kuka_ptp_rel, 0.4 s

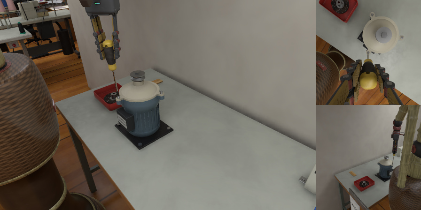R joints 15 -6 34 114 0 39 -67, 423 -108 378, -1 0 -100, 78 -62 -1, 31. Torso joints 384. Base. Camera 278 -806 623, 33 76 -55, 90 -43 -5

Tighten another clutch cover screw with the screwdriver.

PTP_REL {A1 -0.18, A2 0.49, A3 -0.11, A4 -0.60, A5 -0.09, A6 0.01, A7 -42.28}
GRIP(0.0)
